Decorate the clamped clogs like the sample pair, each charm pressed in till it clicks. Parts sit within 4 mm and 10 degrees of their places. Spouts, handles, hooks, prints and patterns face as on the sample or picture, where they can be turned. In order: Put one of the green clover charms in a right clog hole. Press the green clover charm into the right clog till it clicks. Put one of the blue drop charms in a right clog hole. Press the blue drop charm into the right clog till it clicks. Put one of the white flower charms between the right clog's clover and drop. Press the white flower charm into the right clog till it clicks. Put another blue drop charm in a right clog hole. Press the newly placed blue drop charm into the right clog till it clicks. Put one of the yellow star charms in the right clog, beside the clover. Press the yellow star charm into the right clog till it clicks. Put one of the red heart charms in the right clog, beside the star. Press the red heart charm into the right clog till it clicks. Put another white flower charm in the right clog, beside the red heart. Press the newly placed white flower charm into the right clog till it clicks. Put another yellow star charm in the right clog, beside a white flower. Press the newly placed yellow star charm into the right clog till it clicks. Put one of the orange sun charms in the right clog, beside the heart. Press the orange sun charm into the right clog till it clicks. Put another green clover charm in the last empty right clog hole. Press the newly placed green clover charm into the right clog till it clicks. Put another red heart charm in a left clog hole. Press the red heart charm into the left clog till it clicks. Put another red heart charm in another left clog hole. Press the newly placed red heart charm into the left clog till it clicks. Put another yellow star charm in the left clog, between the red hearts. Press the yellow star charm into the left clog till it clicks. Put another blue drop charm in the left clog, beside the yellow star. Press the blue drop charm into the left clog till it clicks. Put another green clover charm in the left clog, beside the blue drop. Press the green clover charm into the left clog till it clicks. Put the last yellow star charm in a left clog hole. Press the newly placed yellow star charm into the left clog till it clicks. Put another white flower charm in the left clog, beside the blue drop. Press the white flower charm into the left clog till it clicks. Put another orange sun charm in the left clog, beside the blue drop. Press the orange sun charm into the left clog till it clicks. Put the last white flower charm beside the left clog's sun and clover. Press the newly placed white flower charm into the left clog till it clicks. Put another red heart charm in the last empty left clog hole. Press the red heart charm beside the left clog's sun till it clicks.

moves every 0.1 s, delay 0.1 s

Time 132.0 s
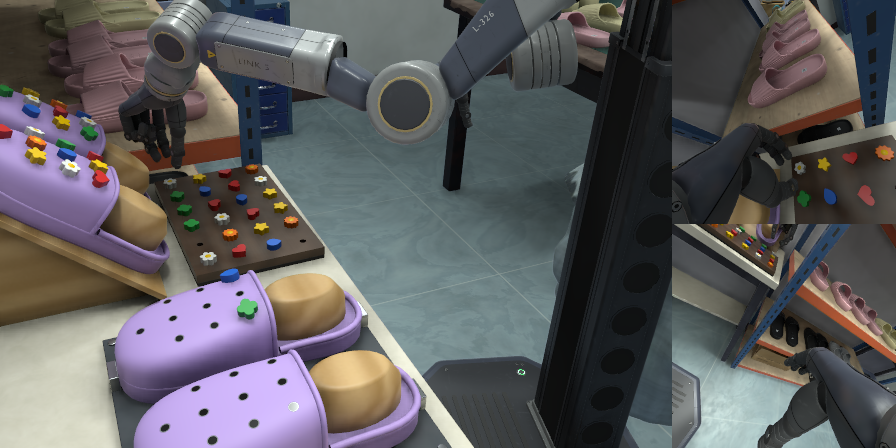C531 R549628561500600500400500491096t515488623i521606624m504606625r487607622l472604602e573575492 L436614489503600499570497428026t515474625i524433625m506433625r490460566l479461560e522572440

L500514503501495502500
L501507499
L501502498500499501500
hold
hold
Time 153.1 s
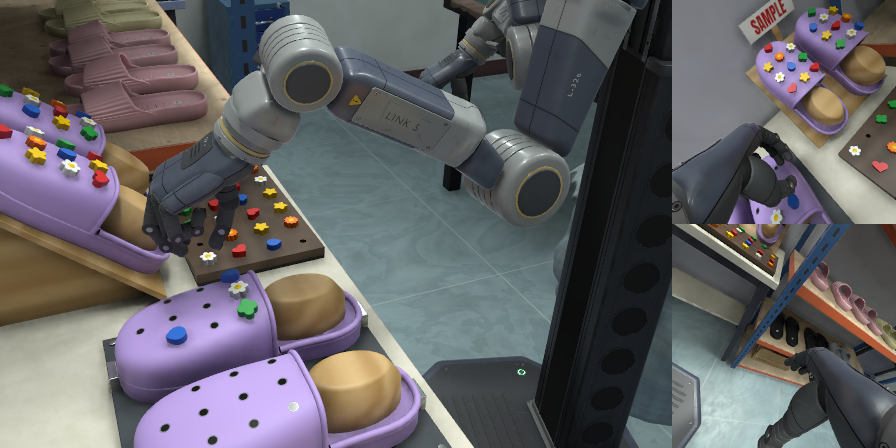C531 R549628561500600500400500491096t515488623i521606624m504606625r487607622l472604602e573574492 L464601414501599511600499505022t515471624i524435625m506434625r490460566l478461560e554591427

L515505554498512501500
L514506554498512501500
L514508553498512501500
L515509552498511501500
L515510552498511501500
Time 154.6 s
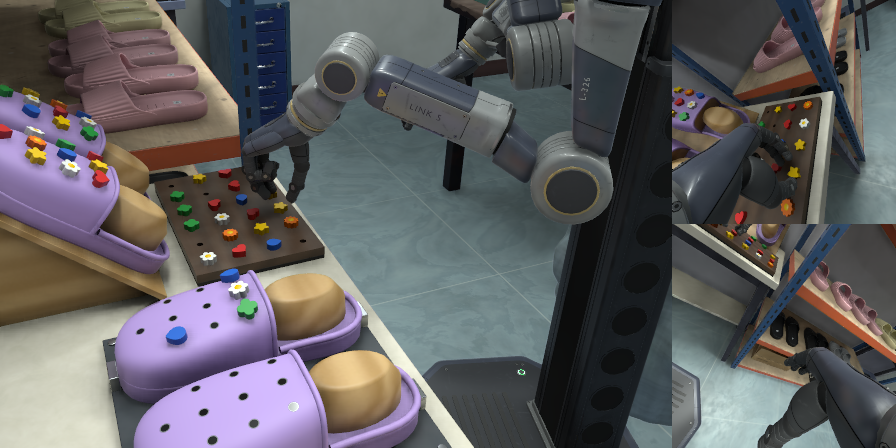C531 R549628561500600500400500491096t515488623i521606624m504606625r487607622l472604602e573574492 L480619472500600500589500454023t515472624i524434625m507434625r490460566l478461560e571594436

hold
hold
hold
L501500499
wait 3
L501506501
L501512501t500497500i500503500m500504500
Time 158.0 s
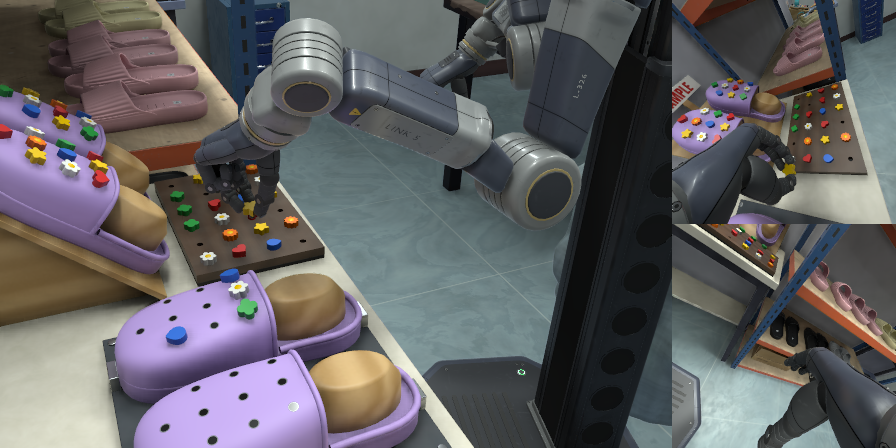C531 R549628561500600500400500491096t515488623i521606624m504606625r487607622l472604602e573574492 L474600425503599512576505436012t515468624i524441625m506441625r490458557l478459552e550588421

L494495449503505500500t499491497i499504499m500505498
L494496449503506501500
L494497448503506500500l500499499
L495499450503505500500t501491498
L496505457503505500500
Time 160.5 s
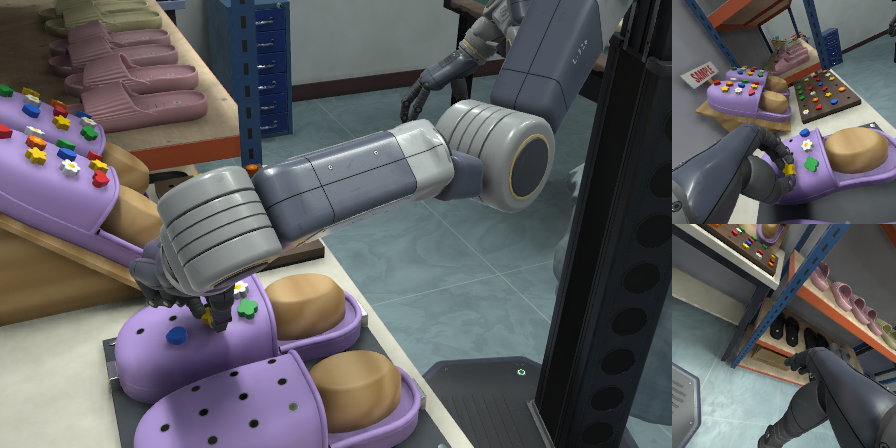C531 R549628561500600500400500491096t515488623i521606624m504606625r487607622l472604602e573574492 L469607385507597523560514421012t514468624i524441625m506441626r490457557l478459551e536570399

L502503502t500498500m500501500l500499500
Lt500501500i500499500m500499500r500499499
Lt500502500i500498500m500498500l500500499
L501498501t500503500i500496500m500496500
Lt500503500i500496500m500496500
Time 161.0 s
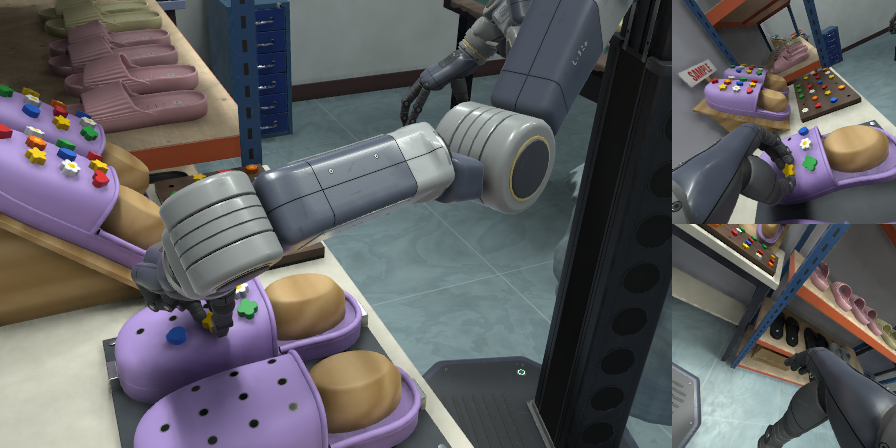C531 R549628561500600500400500491096t515488623i521606624m504606625r487607622l472604602e573574492 L469608386507597522560514421015t514469624i524440625m506440626r490457557l478458552e537570399

Lt500501500m500496500
Lt501500500i500498500r500500503l500500503
Lt501500500m500498499r500502506l500501504
Lt501495500i500504500m500506499r500503509l501502508
L501500501l501502506
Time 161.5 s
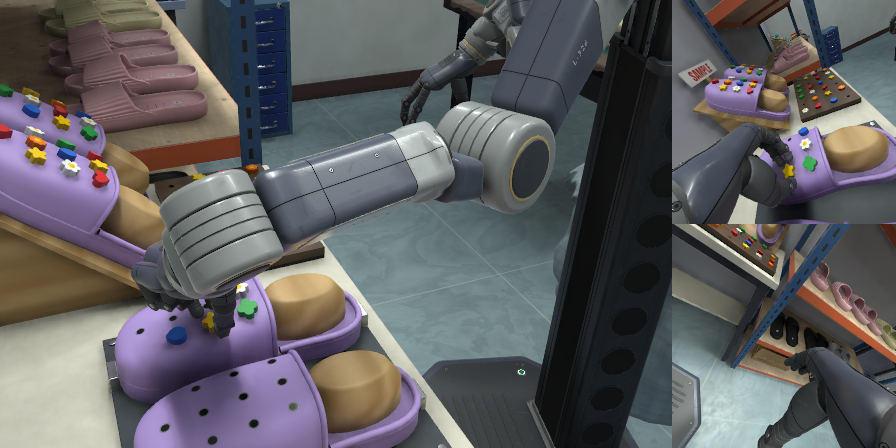C531 R549628561500600500400500491096t515488623i521606624m504606625r487607622l472604602e573574492 L469608386507597522560514421021t514471624i524436625m506435626r490458559l478459554e537570399

L501501501i500505500m500505500
L501501502t500501500i499505500m501500500
Li500505500
Lt501495499i499501499m500503499
L501500501500499500500t501490498i499501499m499504499r500500497l500500497
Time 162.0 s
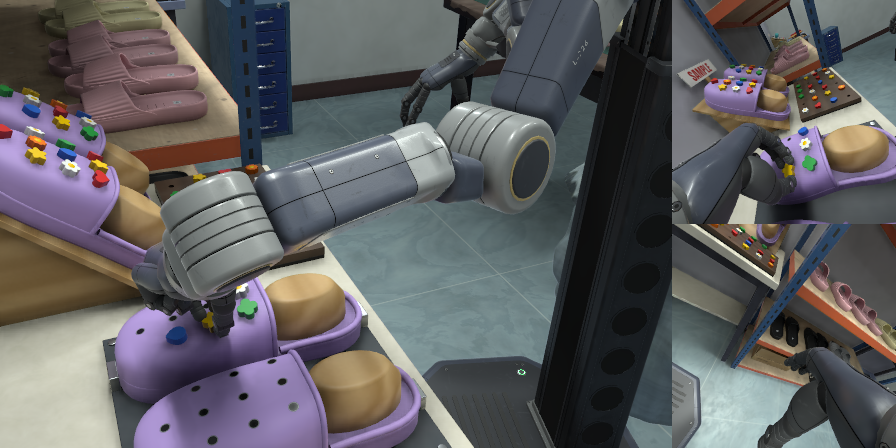C531 R550628561500600500400500491096t515488623i521606624m504606625r487607622l472604602e573574492 L469608386507597522560514421014t515470624i524442626m507439625r490460566l479461559e537570399

L501500501500495499500t501493498i499499499m499503499
L501499501500491498500r500500497
L501499501499490498500t500494498i500502499m500503499r500500497l501499498
L501499501499490498500r500500497l501499498
Lr500500497l501499498
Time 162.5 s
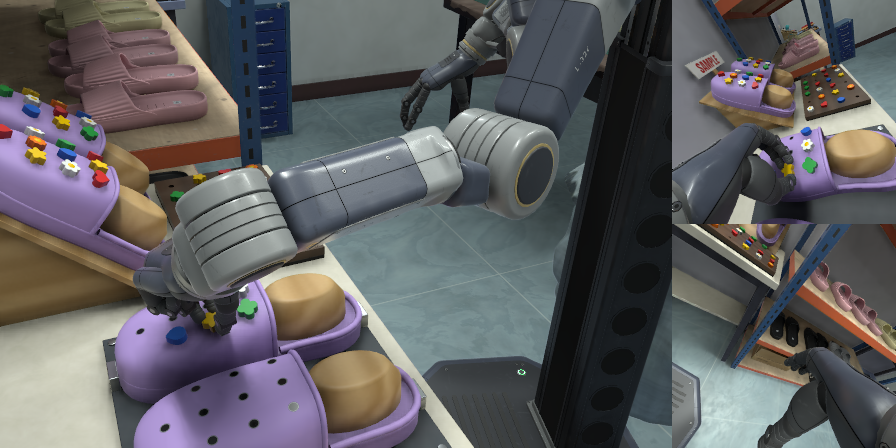C531 R550628561500600500400500491096t515488623i521606624m504606625r487607622l472604602e573574492 L469608386506597522569512428012t515467624i523440625m506440625r490460562l479461556e539573401

L501498501500498499500t500495499m500503499
L500499501t500498500i500501500m500501500r500500501l500500501
Lt500501500i500499500m500499500
Lt500502500i500497500m500498500
L501498501t500503500i500496500m500497500
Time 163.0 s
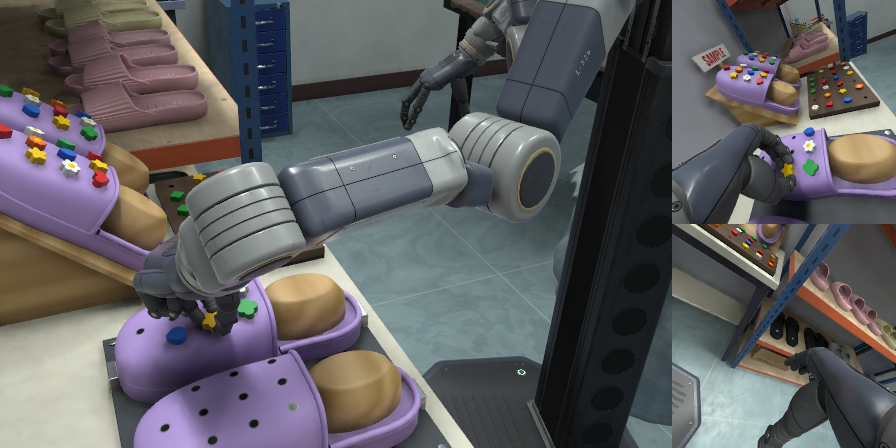C531 R550628561500600500400500491096t515488623i521606624m504606625r487607622l472604602e573574492 L469608386507597522573510432014t515469624i524440625m506439626r491460561l479460555e539574402

hold
Li500498500m500497500r500500501
Li500498500r500500502l500500502
Ll500501503
L501498501500500501500r500500502
L500492500501500502500r500500502
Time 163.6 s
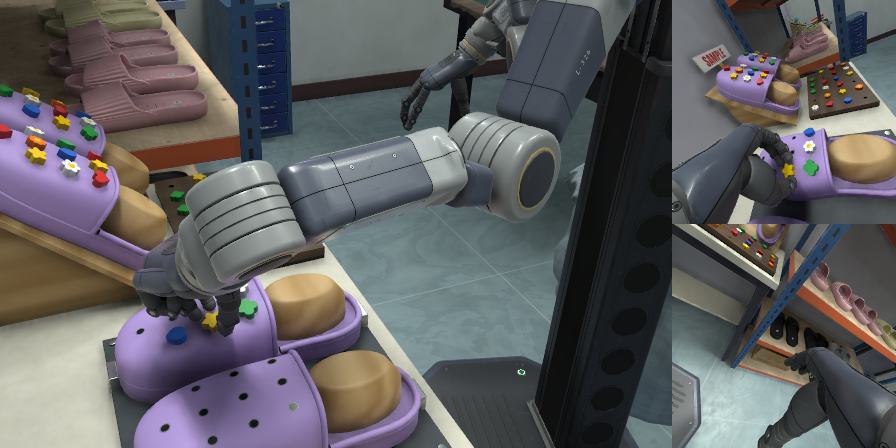C531 R549628561500600500400500491096t515488623i521606624m504606625r487607622l472604602e573574492 L469608386507597522573510432021t515471624i524435625m506435626r491460563l479460557e539574402

L498486501503500503500t500504500i500496500m500496500l500500501
L492487506504500504500t500505500i500495500r499500502
L487493511503500504500
L491501510502500502500r500500501
L498509507
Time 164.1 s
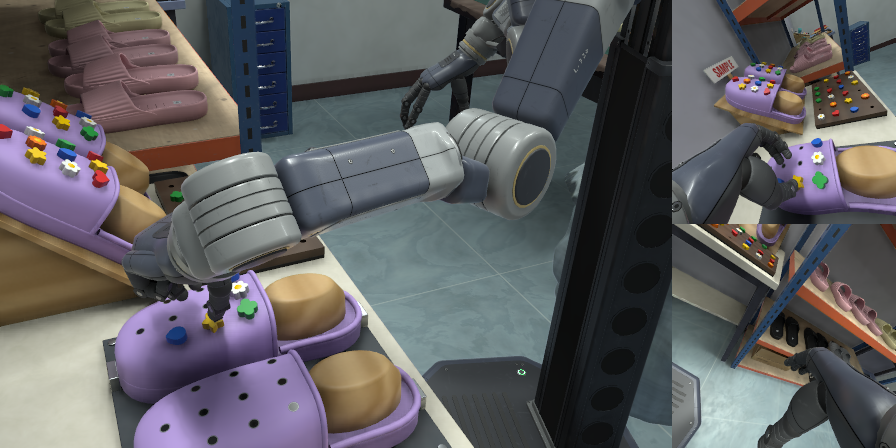C531 R550628561500600500400500491096t515488623i521606624m504606625r487607622l472604602e573574492 L465604388501596527572518433030t515475624i524431625m506431626r490460566l478461559e538573402

L502518505
L503523506
L503524507
hold
Lt498505503
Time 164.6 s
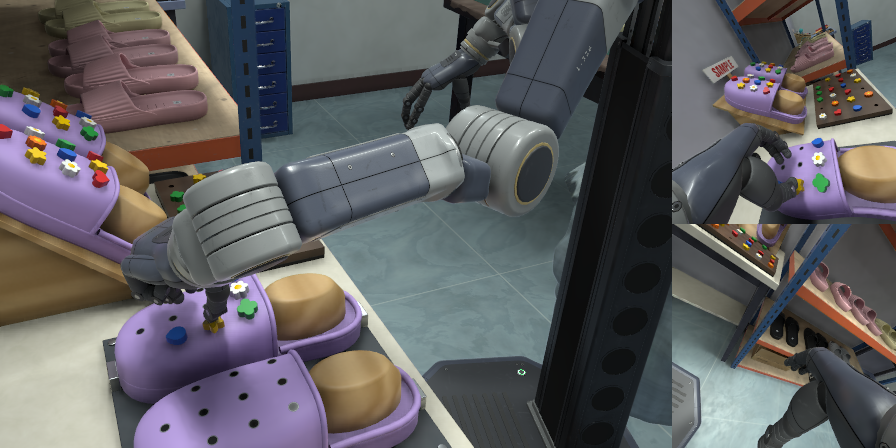C531 R550628561499600500400499491096t515488623i521606624m504606625r487607622l472604602e573574492 L465606388500596526572518433027t516472622i524430625m506431626r490460566l478461559e538573402

Lt498506503
L501519508t497506503
L500503504t497507503
L499486502502501501500t498503502i500503500m500504499
L500477506499505503500t500498501i500504501m500504500
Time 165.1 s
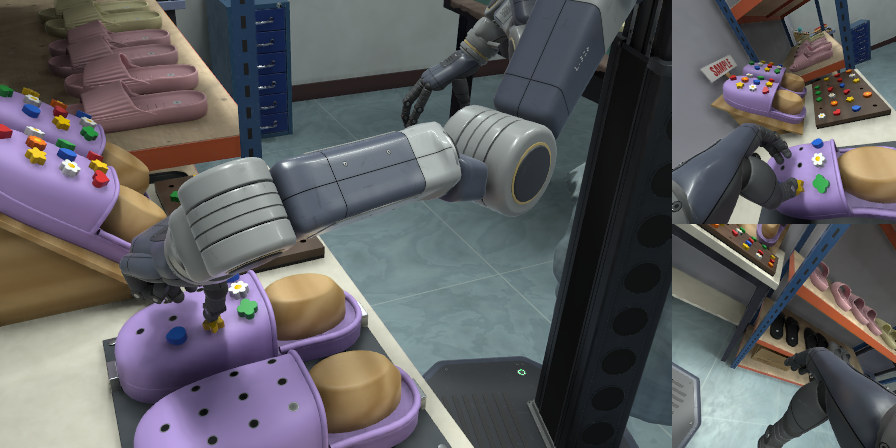C531 R550628561499600500400499491096t515488623i521606624m504606625r487607622l472604602e573574492 L465605389502596526572517433029t515474624i524430625m506431626r490460566l478461559e537573402

L503476516496510504500t501495499i500504500m500503500
L505487534495513504500t501492499i500501500m500501500
L506499548495514504500t501498499i500501500e507514517
L505507554494514503500
L504510554494514503500
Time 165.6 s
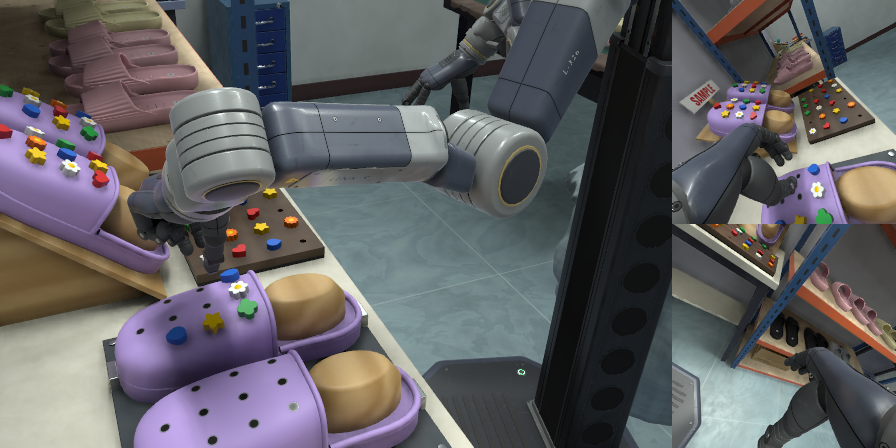C531 R550628561500600500400500491096t515488623i521606624m504606625r487607622l472604602e573574492 L466599405501598519555515418021t515471624i524434625m506435625r490460566l479461559e539578409

L504512553495514502500t500501500
L505514552495514502500
L505517550495514502500
L505520548495514501500
L504524539495514501500
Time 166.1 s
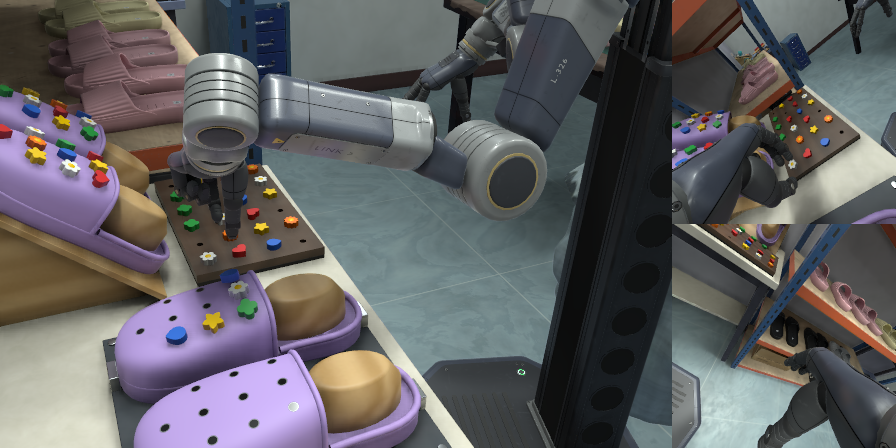C531 R550628561500600500400500491096t515488623i521606624m504606625r487607622l472604602e573574492 L468607433500600508530507405022t515472624i524435626m506435625r490460566l479461559e542583419

L503527527495513501500
L502524514496510500500
L501516504497506501500
L501507500
L501501500500501500500
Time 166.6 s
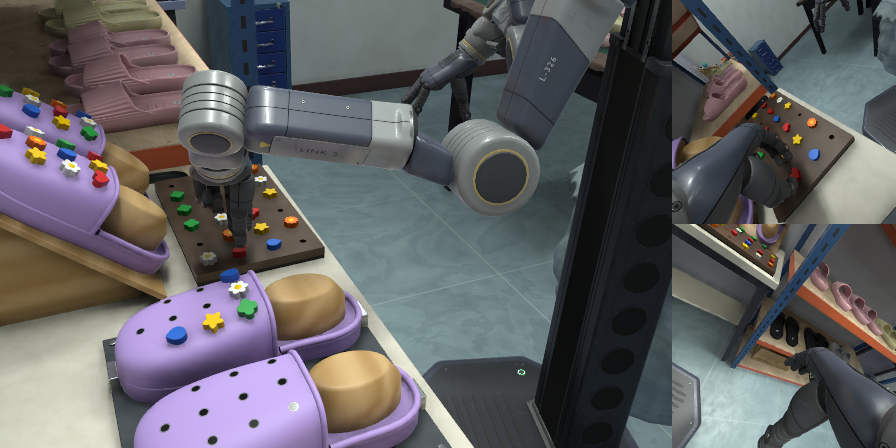C531 R549628561500600500400500491096t515488623i521606624m504606625r487607622l472604602e573574492 L469619442500600500512500401022t515472624i524435626m506435625r490460566l479461559e542584421

hold
hold
L501506501500498500500
L501512501t500497500i500505500m500504500
L501511500500499500500t500496500i500506500m500505500
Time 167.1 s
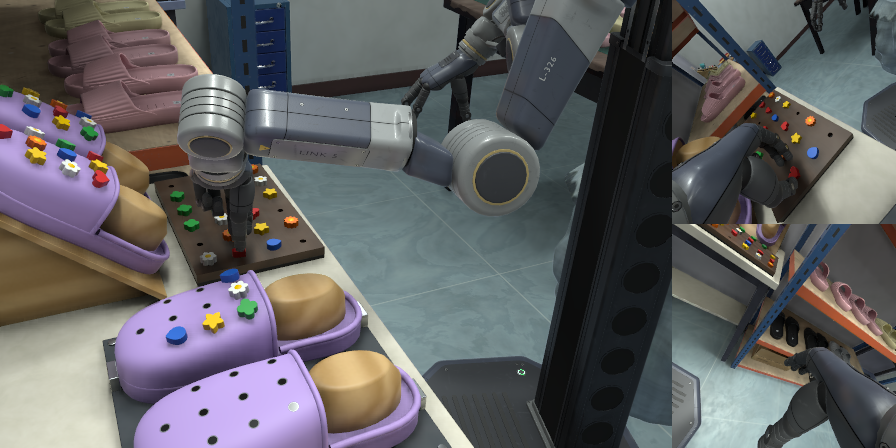C531 R549628561500600500400500491096t515488623i521606624m504606625r487607622l472604602e573574492 L469620442500600500513500401022t515472624i524435626m506435625r490460566l479461559e542584422

L501506500t500496500i500506500m500505500
Lt500496500i500506500m500505500
L501500501t500496500m500505500
Lt499500500i499502499m500501500
Lt500495498i499503498m500501498r500500499
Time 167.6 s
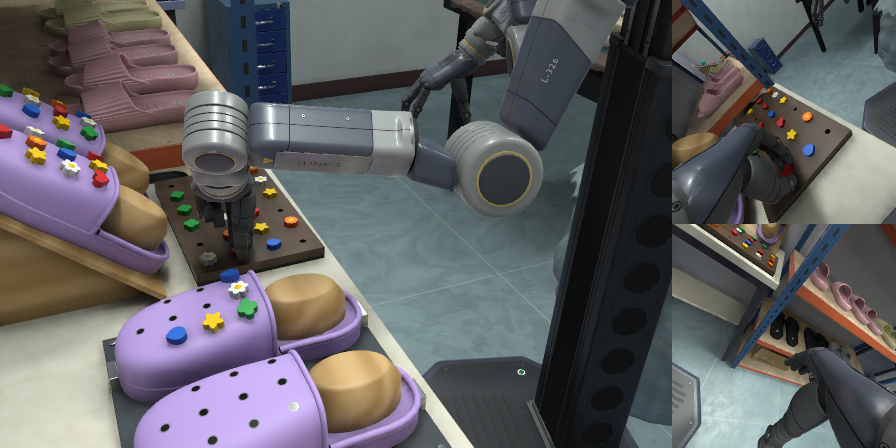C531 R550628561500600500400500491096t515488623i521606624m504606625r487607622l472604602e573574492 L469623442500600500514500401011t515468625i524443626m506441626r490460566l479461559e543585422

L501500500t501491497i499504498m500503498r500500497l501500497
Lt501490497
Lm500504499r500500497
Li499504499r500500497l500500498
Lm500505498r500500497l500500498
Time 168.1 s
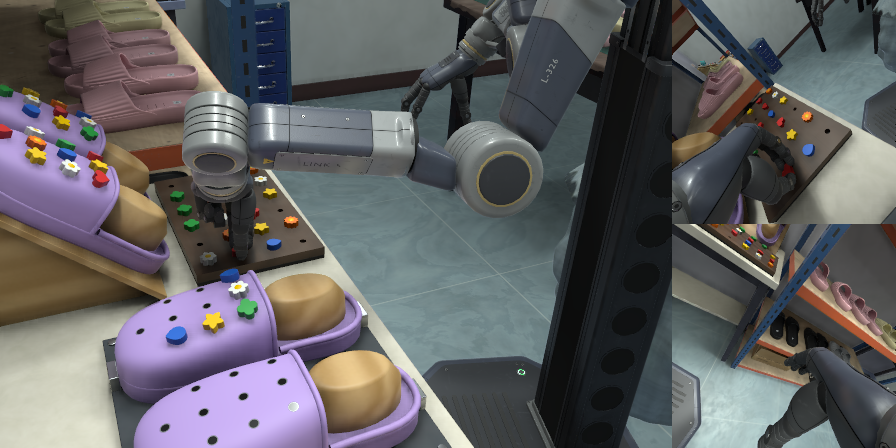C531 R549628561500600500400500491096t515488623i521606624m504606625r487607622l472604602e573574492 L469623442500600500514500401009t515466624i524443625m506441625r490460563l479461557e543585422

L501497501r500500497l500500498
L501494501r500500497l501499498
L500489500
L500482500500496500500r500499498l500499498
L500475499501489499500
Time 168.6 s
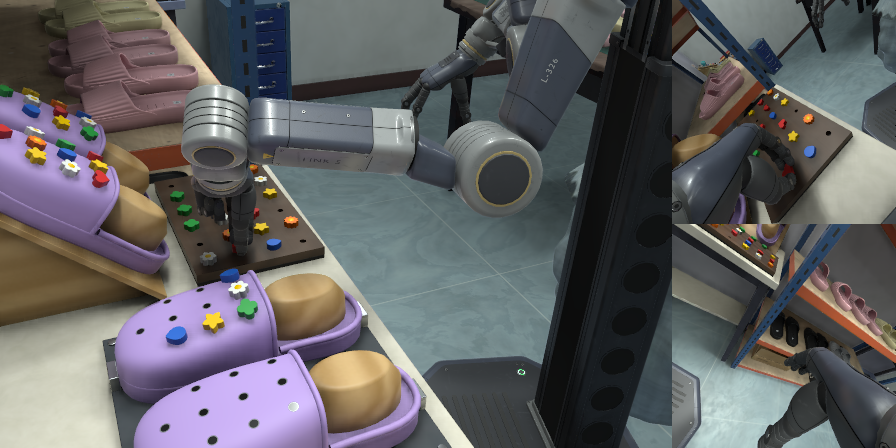C531 R549628561500600500400500491096t515488623i521606624m504606625r487607622l472604602e573574492 L469620442500600500514500401009t515466624i524443625m507441625r491460559l479460553e542584422

L500472492501484497500
L499471480501482497500r499499499l500499499
L497472469500482497500
L496476464500483497500
L496481462500483497500r500499499
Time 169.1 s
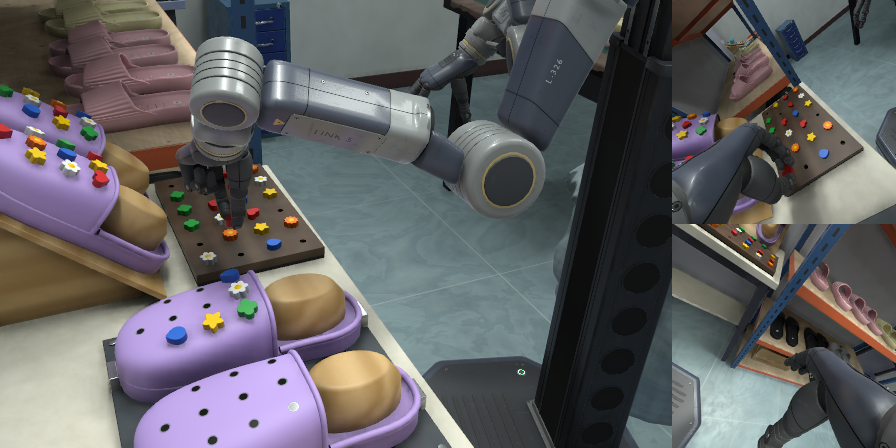C531 R550628561500600500400500491096t515488623i521606624m504606625r487607622l472604602e573574492 L468606434504600502541500409009t515466624i524443625m507441625r490459557l478459552e542584420

L496484461500483497500
L497486460499483497500
L497489459499483497500
L496493459499483497500
L496496459499483497500
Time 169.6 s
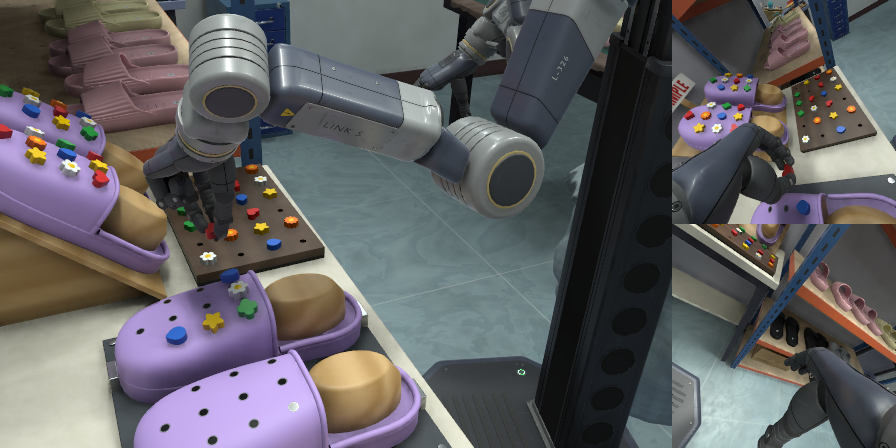C531 R549628561500600500400500491096t515488623i521606624m504606625r487607622l472604602e573574492 L465598412509599504568497427009t515466624i524443625m507441625r490458556l478458551e539580413

L497502463499483496500
L499510471499483497500
L501513482498486498500
L502512493498490498500
L502508500499494499500
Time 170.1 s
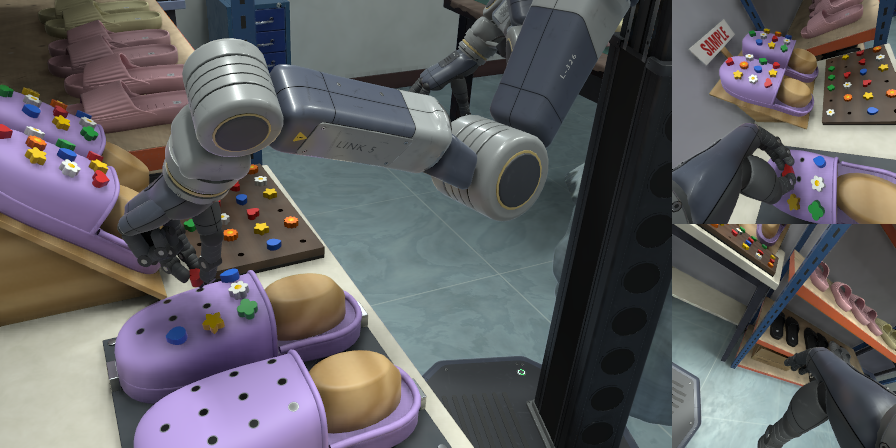C531 R549628561500600500400500491096t515488623i521606624m504606625r487607622l472604602e573574492 L464602394514599506588490453009t515466624i524443625m507441625r490458556l478458551e540579410

hold
hold
hold
L501503501
L502506501499499500500t501493498i500502499m499504498r500499499
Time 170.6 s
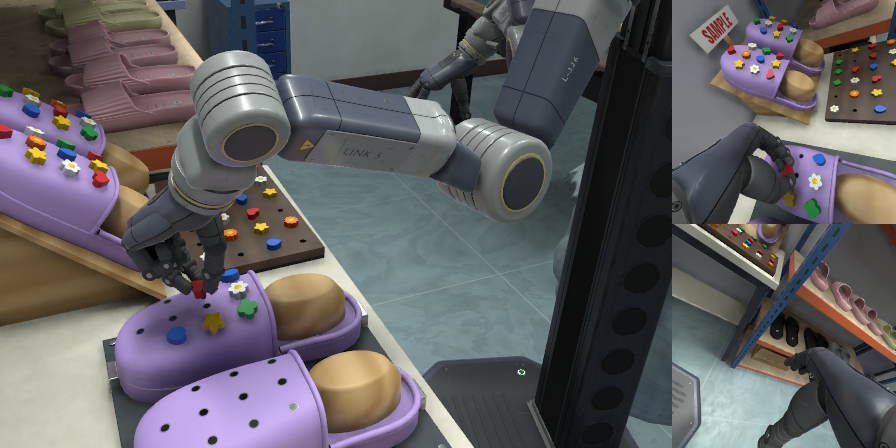C531 R549628561500600500400500491096t515488623i521606624m504606625r487607622l472604602e573574492 L464604394514599506589490456009t515466624i524443625m507441625r490458556l478458551e541580411

L502507502t501494499r500499500
L502505502500499500500t501495499m499503499
L502504501r500500501l500500501
L501503501t500497499i500501500m500502499
L501503501t500499500m500501500
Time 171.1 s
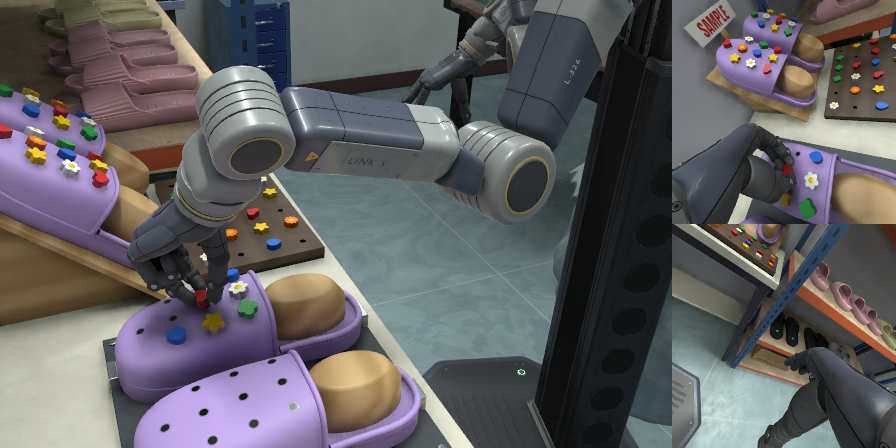C531 R550628561500600500400500491096t515488623i521606624m504606625r487607622l472604602e573574492 L465607394515599506590489457009t516467624i524443625m506442625r490458557l478458552e542581412

Lt500501500i500499500m500499500r500500499l500500499
Lt500502500i500497500m500498500
Lt500503500i500496500m500496500
Lt500503500i500496500m500496500
hold
